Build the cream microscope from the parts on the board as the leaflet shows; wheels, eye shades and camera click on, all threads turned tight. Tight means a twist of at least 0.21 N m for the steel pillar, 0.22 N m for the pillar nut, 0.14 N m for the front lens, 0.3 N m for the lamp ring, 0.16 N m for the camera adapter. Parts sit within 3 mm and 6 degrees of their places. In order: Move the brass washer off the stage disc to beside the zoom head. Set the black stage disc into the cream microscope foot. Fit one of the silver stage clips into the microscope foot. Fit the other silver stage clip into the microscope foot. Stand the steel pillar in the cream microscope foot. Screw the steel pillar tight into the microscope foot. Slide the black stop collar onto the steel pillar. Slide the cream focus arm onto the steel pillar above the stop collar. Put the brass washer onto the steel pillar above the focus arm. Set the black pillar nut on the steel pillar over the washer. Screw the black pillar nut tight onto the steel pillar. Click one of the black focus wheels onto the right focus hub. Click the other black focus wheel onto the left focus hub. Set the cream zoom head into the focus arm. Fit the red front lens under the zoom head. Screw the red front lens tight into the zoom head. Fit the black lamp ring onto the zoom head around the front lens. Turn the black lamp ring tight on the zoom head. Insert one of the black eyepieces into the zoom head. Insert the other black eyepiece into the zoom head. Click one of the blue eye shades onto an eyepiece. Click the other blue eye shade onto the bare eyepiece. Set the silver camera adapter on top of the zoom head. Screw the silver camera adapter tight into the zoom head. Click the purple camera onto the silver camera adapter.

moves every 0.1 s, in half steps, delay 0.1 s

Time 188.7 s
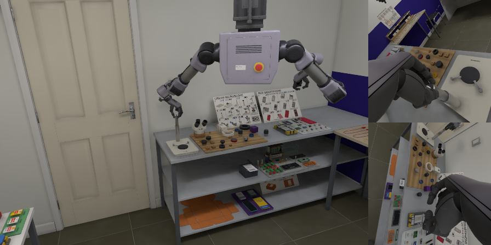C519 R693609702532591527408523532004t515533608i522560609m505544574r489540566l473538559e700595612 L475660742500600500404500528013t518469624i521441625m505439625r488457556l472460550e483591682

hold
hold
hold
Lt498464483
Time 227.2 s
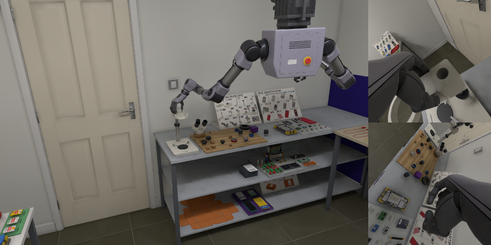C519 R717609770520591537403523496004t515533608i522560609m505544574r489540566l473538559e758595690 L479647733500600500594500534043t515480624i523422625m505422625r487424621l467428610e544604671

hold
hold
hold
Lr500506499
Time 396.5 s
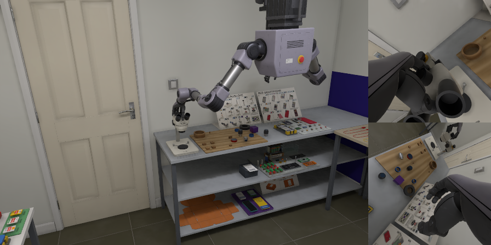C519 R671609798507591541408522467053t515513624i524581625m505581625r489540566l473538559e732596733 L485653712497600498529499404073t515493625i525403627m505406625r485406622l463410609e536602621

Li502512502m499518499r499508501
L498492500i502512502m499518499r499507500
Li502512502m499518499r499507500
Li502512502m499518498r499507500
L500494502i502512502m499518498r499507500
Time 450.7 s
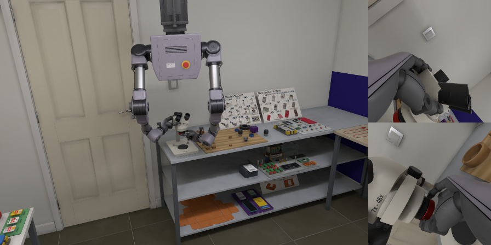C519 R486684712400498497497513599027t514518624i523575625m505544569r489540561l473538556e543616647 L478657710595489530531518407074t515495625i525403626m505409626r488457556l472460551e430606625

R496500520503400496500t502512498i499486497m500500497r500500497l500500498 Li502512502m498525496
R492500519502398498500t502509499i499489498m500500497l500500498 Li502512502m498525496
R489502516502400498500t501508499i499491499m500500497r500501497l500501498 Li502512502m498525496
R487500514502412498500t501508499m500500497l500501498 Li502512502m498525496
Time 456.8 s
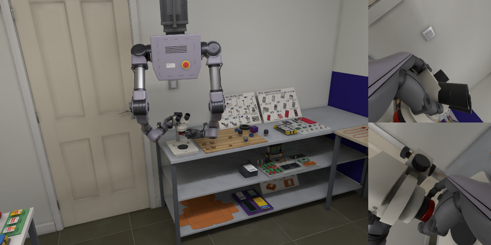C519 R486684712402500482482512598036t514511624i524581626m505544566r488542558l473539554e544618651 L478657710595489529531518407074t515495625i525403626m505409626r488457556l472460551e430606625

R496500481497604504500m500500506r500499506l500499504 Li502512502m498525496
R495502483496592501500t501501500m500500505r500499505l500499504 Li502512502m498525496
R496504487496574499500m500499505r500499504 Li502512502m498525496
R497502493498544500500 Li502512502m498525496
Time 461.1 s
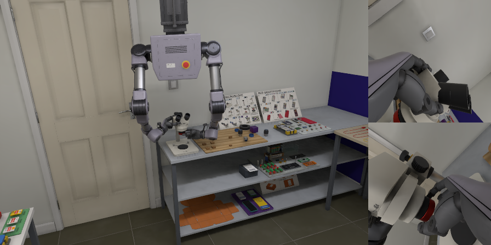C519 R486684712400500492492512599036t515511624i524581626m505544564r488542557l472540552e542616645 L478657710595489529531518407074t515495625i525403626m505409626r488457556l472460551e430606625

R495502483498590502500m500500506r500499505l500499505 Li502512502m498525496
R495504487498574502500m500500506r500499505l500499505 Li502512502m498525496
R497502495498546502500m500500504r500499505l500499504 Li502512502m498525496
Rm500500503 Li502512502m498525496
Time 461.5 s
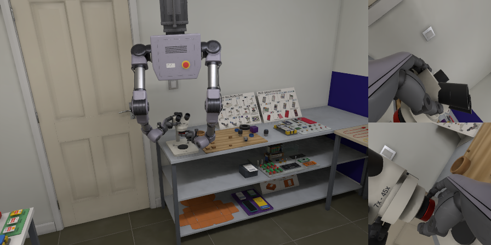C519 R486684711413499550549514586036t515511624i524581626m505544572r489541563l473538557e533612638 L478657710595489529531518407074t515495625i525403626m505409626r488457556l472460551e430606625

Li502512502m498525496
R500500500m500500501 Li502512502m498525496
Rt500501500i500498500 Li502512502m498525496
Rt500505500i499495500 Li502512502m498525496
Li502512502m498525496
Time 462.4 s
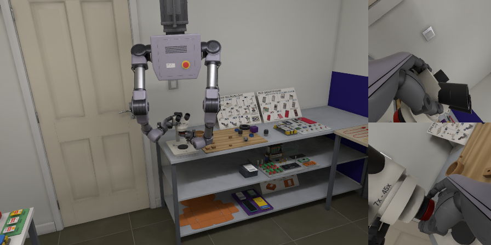C519 R486684711414500551551514585030t515516624i523578626m505544574r489540566l473538559e534612638 L478657710595489529531518407074t515495625i525403626m505409626r488457556l472460551e430606625

R503500507500466500500t502529493i497468490 Li502512502m498525496
R504500511500446500500t502524494i498473492m500500497r500500497l500500497 Li502512502m498525496
R503498515502424500500t502521496i498476494m500500497r500500497 Li502512502m498525496
R500500518502410500500t502517497i498480496m500500497l500500498 Li502512502m498525496
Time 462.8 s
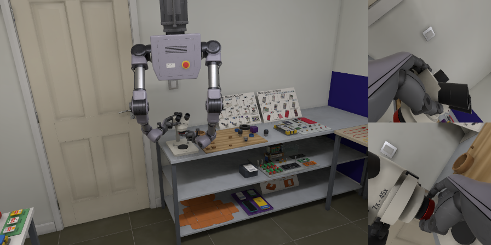C519 R486684712403499523522514596027t514518624i523576625m505544570r489540562l473538557e541614642 L478657710595489529531518407074t515495625i525403626m505409626r488457556l472460551e430606625

R500500520500402498500t502513498i498484497m500500497r500500497l500500498 Li502512502m498525496
R496500520500398498500t502510499i499488498m500500497r500501497l500500498 Li502512502m498525496
R490502518500398498500t501507499i499491499m500500497l500501498 Li502512502m498525496
R489502516502402498500t501506499i499493499m500500497r500501498l500501498 Li502512502m498525496
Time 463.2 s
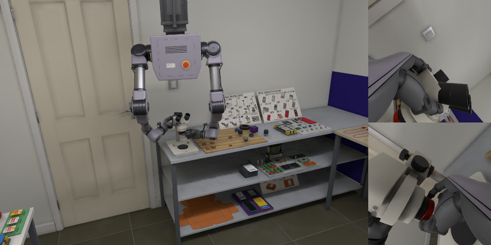C519 R486684713412499452452513587028t515516625i523575626m505544567r488541559l473538554e542622669 L478657710595489530531518407074t515495625i525403626m505409626r488457556l472460551e430606625

R487500512502412498500t501505499i500495499m500500499 Li502512502m498525496
R488498510502426500500t500505499m500500501r500500501 Li502512502m498525496
R493498505502456500500t500509499i499492499 Li502512502m498525496
Rt500513498i499488498m500501500r500501500l500501500 Li502512502m498525496
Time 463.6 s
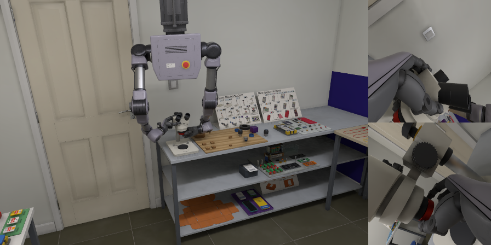C519 R486684714453499412412513546029t515515624i523575625m505544565r488542558l473539553e533620697 L478657710595489530531518407074t515495625i525403626m505409626r488457556l472460551e430606625

Rt501518497i499484497m500501498l500501499 Li502512502m498525496
Rt501516498r500501498 Li502512502m498525496
Rt501512499i499488498 Li502512502m498525496
R500500498500502500500t501504500i500496500m500500501r500499500 Li502512502m498525496
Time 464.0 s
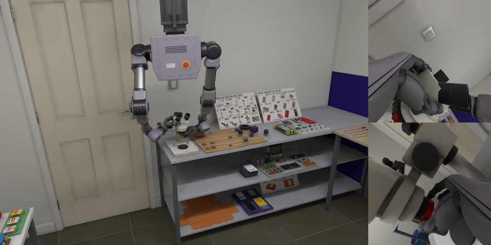C519 R486684714456500410411513543028t515517624i523575626m505545564r488543557l472540552e532620698 L478657710595489529531518407074t515495625i525403626m505409626r488457556l472460551e430606625

R500500498500510500500t500499500i500501500r500500501l500500501 Li502512502m498525496
R505502497500532500500r500500501 Li502512502m498525496
R507502493500556502500t500499500i500501500 Li502512502m498525496
R509500486500578502500i500501500 Li502512502m498525496
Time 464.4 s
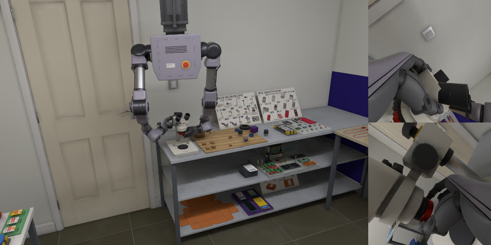C519 R486685713437500422423513562032t515514624i523577626m505545565r488542558l472540553e537622684 L478657710595489529531518407074t515495625i525403626m505409626r488457556l472460551e430606625

R509498484500596502500t500498500i500502500 Li502512502m498525496
R508498481498602502500t500496500i500504500 Li502512502m498525496
R506498483498602502500t500497500 Li502512502m498525496
R502498482500604502500m500499502r500499502l500499501 Li502512502m498525496
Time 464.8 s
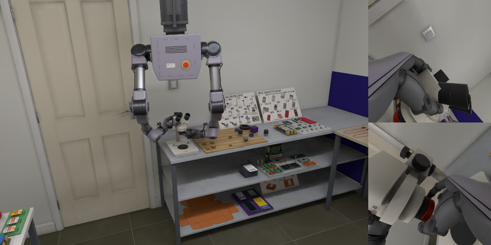C519 R486684712402500482482513598036t515511624i523580626m505545565r488542558l472540553e544618651 L478657710595489529531518407074t515495625i525403626m505409626r488457556l472460551e430606625

R498500479498604502500m500499505r500499505l500499504 Li502512502m498525496
R495502483498590502500m500500506r500498506l500498505 Li502512502m498525496
R494502489498574502500m500500506r500499505 Li502512502m498525496
R497502493498546500500r500499503l500499503 Li502512502m498525496
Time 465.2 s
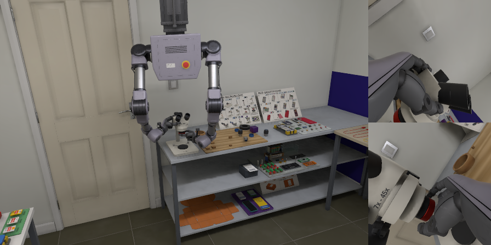C519 R486684711411499546546514588037t514511624i524581626m505544571r489540564l473538557e535612638 L478657710595489529531518407074t515495625i525403626m505409626r488457556l472460551e430606625

Rt501501500m500499503r500500502 Li502512502m498525496
R502502502500504502500 Li502512503m498525496
Rr500500501l500500501 Li502512502m498525496
Li502513502m498525496
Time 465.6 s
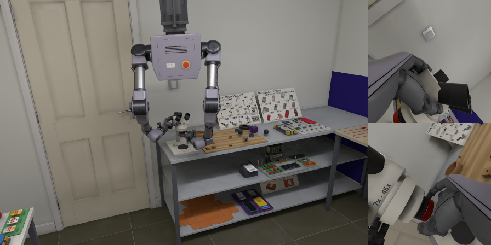C519 R486684711415499553553514584035t515512624i524581626m505543574r489540566l473538559e533612638 L478657710595489529531518407075t515495625i525401626m505409626r488457556l472460551e430606625

Ri500499500 Li502514502m498524496
R498498500500498498500t500504500i500495500 Li502513502m498525496
Li502512502m498525496
R500500500500498500500t500504500i500495500 Li502512502m498525496
R502500500500496500500t500504500i500500499 Li502512502m498525496
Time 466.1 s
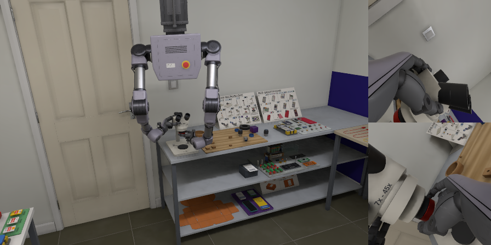C519 R486684711415500552552514584031t515515625i523578626m505543574r489540566l473538560e533612638 L478657710595489529531518407074t515495625i525403626m505409626r488457556l472460551e430606625

R502500500500492500500t500506500i499492499 Li502512502m498525496
R502500500500486500500t501517497i499481496m500500497r500500497l500500498 Li502512502m498525496
R503500507502468500500t502528493i497469491 Li502512502m498525496
R502500511502446500500m500500497r500500497l500500497 Li502512502m498525496
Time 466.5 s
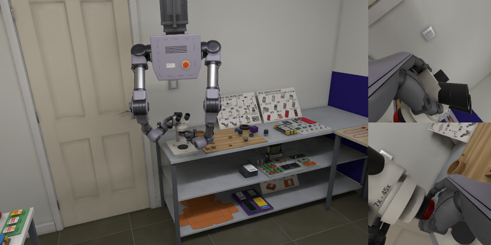C519 R486684711410499544544514589027t515518624i523577626m505543573r489540564l473538559e536612638 L478657710595489529531518407074t515495625i525403626m505409626r488457556l472460551e430606625

R503498515502424500500t502524494i498473493m500500497r500500497 Li502512503m498525496
R502498519500410498500t502519496i498477495m500500497l500500498 Li502512503m498525496
R501500516500426498500t502514497i498481496m500500497r500500497l500500498 Li502513502m498525496
R500502510500450498500t502511498i499486497m500500497r500500497l500500498 Li502514503m498524496
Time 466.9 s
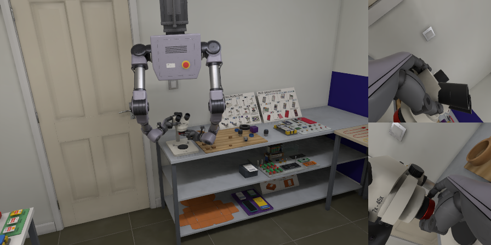C519 R486684712401499490490513599027t514517624i523575626m505543569r489540561l473538556e544617650 L478657710595489530531518407076t515495625i525399626m505409626r488457556l472460551e430606625

R499500504500464498500t502509499i499490499m500500497l500500498 Li502515502m498523496
R499500504500466498500t501507499i499493499m500500497r500501497l500501498 Li502515503m498523496
R497500505500466500500l500501498 Li502514502m498523496
R496500507500464500500m500501498r500502499 Li502512502m498524496
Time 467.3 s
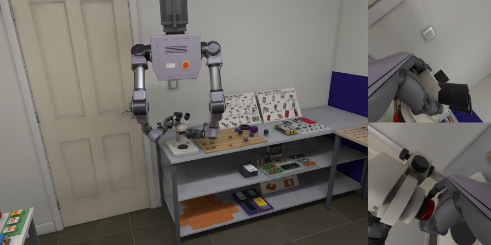C519 R486684712407500462463513592028t515517624i523576626m505543565r488541557l473538553e543620660 L478657710595489530531518407075t515495625i525402626m505409626r488457556l472460551e430606625

R492500509502442500500i499491498m500501499l500501499 Li502513502m498524496
R489502512502418500500t501510499i499489498 Li502512502m498525496
R489500514500416498500t501512499i499486498l500501499 Li502512502m498525496
R490498510500430498500t501517497i499483497m500501499r500500499l500501499 Li502512502m498524496
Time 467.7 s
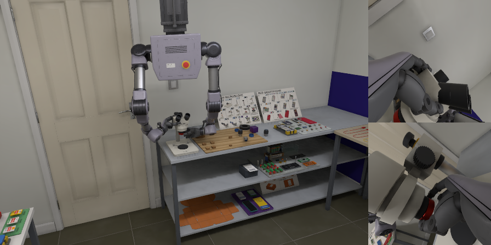C519 R486684713435500424425513565029t515516624i523575625m505544564r488542557l472539552e536622685 L478657710595489530531518407074t515495625i525403627m505409626r488457556l472460551e430606625

R493498505502454500500i499484497 Li502512502m498524496
R498498502502482500500t501514498i499486497 Li502512502m498524496
Rt502512498i499489498r500501499 Li502512502m498524496
Rt501509499i499490498 Li502512502m498525496
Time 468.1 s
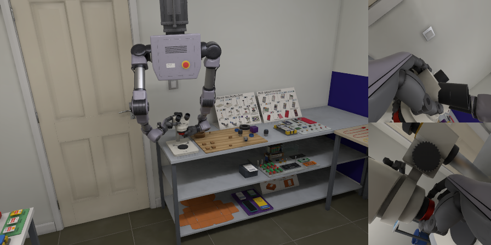C519 R486684713457500410410513542028t515517624i523575626m505545563r488542556l472540551e532620698 L478657710595489529531518407074t515495625i525403627m505409626r488457556l472460551e430606625

Rt501507499i499492499 Li502512502m498525496
R500500500500504500500t501503500i500497500r500499500 Li502512502m498525496
R500500500500510500500t499500500i500499500 Li502512502m498525496
R505502497500530500500t500499500i500501500 Li502512502m498524496
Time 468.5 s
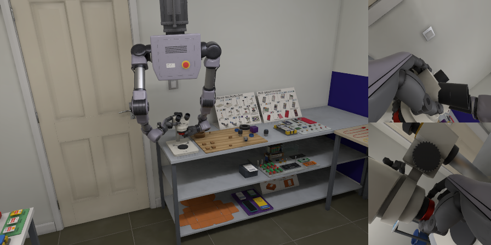C519 R486684713454500411412513545030t515516624i523576626m505545563r488542556l472540551e533621695 L478657710595489529531518407074t515495625i525403627m505409626r488457556l472460551e430606625

R507502493500554500500 Li502512502m498525496
R511500486500578502500i500502500 Li502512502m498524496
R511498486500596502500t500498500i500502500 Li502512502m498525496
R510498482500602502500t500496500i500504500 Li502512502m498524496
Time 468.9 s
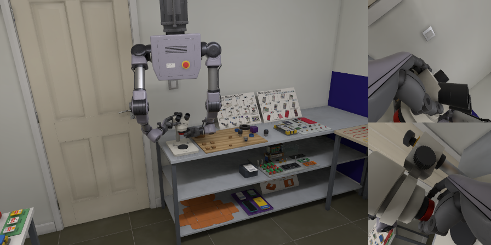C519 R486684713416500446446513583032t514515624i523578626m505545563r488542556l472540551e542622667 L478657710595489529531518407074t515495625i525403626m505409626r488457556l472460551e430606625

R506498481500606502500t500497500 Li502512502m498525496
R502500480498606502500m500499505r500499504l500499503 Li502512502m498525495
R498500481498602502500m500500506r500498507l500499504 Li502512503m498525496
R495504483498592502500m500500506r500498508l500499504 Li502512502m498525496
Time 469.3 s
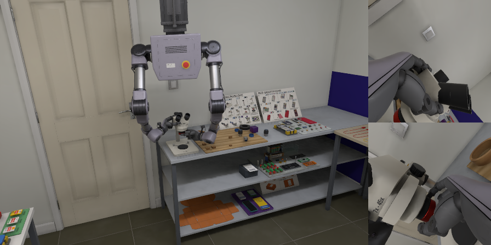C519 R486684712402499519519512597036t514512624i524581626m505544567r488541559l473539554e540613641 L478657710595489529531518407075t515495625i525402626m505409626r488457556l472460551e430606625

R495504487498574502500t501500500m500500506r500499506l500499505 Li502513503m498525496
R497502493498546500500r500500504 Li502514503m498524496
Rm500499504l500499503 Li502513503m498524496
R502502500500504500500l500499502 Li502514503m498524496
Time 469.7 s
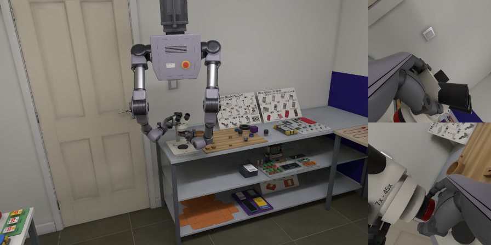C519 R486684711415500552552513585036t515511624i524581626m505544573r489540565l473538558e533611637 L478657710595489530531518407076t515495625i525399626m505409626r488457556l472460551e430606625

Li502515503m498524496
Li502515503m498524496
Rt500501500i500499500 Li502514503m498524496
R500498502t500505500i500495500 Li502514503m498524496
R500498502500500502500 Li502514503m498524496
R500500502500498502500i500495500 Li502515503m498524496
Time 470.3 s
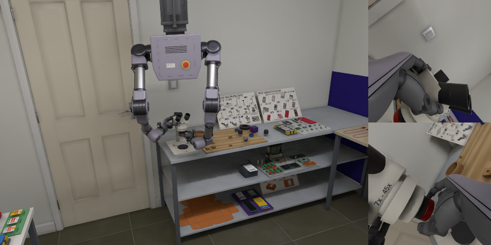C519 R486684711415500553552513584032t515514624i523579626m505544574r489540566l473537560e533611638 L478657710595489530531518407076t515495625i525399626m505409626r488457556l472460551e430606625

R500500502500496500500t500499500i500499500 Li502515503m498524496
R502500502500492500500t500511499i499487498m500500499r500500499l500500499 Li502515503m498524496
R502500502500486500500t502526494i498475493m500500497r500500497l500500497 Li502514503m498524496
R503500507500468500500t502534491i497467489 Li502514503m498524496
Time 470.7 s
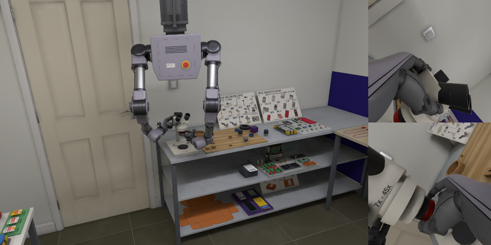C519 R486684711413499549548514587028t515516624i523576626m505544573r489540565l473537559e535612638 L478657710595489530531518407076t515495625i525400626m505409626r488457556l472460551e430606625

R502500509500446500500t503528493i498473492m500500497r500500497 Li502514503m498524496
R503498515502424500500t503524494i498475493m500500497r500500497l500500498 Li502515503m498524496
R502500519502408498500t503518497i499480496m500500497l500500498 Li502515503m498524496
R500500520502400498500t502513498i499485497m500500497r500500497l500500498 Li502514503m498524496
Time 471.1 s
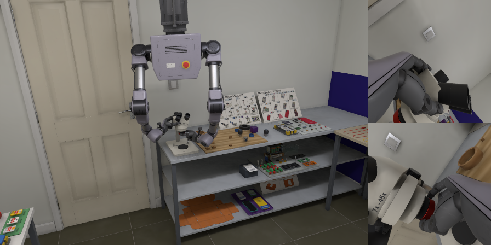C519 R486684712400498505505513599027t514518624i523575625m505544569r489540561l473537556e543616647 L478657710595489530531518407076t515495625i525400626m505409626r488457556l472460551e430606625

R496500520500400498500t502510499i499489498m500500497r500501497l500500498 Li502514503m498524496
R492502519500400498500t501508499i499492499m500500497l500501498 Li502514503m498524496
R489502516502402498500t501506499i499494499m500500497r500501498 Li502515503m498524496
R489500514502412498500r500501499 Li502515503m498524496
